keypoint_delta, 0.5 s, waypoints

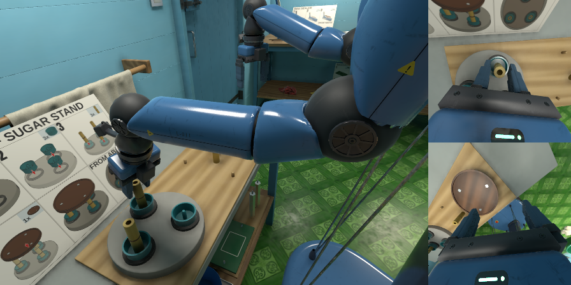R 117 263 823, -2 100 1, 86 2 51, 94. L -213 367 415, -28 93 24, 65 0 76, 38. Base. Camera 477, -4 53 85, 100 7 0

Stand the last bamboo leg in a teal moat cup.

R500500500 L528447532508500502501500509 B500500500
